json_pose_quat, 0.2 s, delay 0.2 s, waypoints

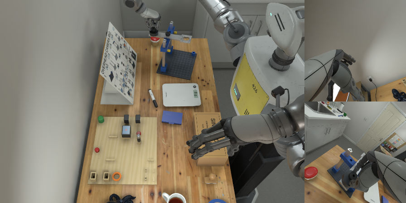R 367 -695 252, -4 2 -100, -99 16 5, 12, tips 15 30 134, 19 69 136, 7 48 68, -11 46 60. L 384 287 659, 49 3 -87, -87 -1 -49, 104, tips 9 10 133, 25 -112 135, 6 -113 135, -11 -113 131. Base. Camera 571 541 1229, -9 -58 -81, -99 16 0
{"right": {"position": [0.367, -0.695, 0.252], "rotation": [0.009, 0.649, -0.761, -0.023], "gripper": 0.012, "thumb": [0.015, 0.030, 0.134], "index": [0.019, 0.069, 0.136], "middle": [0.007, 0.048, 0.068], "ring": [-0.011, 0.046, 0.060]}, "left": {"position": [0.384, 0.287, 0.659], "rotation": [0.189, -0.691, 0.677, -0.168], "gripper": 0.104, "thumb": [0.009, 0.010, 0.133], "index": [0.025, -0.112, 0.135], "middle": [0.006, -0.113, 0.135], "ring": [-0.011, -0.113, 0.131]}, "base": [0.000, 0.000, 0.000]}

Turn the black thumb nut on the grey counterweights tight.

{"right": {"position": [0.367, -0.696, 0.252], "rotation": [0.010, 0.648, -0.761, -0.022], "gripper": 0.014, "thumb": [0.015, 0.028, 0.134], "index": [0.019, 0.071, 0.136], "middle": [0.007, 0.047, 0.069], "ring": [-0.011, 0.045, 0.061]}, "left": {"rotation": [0.187, -0.691, 0.678, -0.165]}}
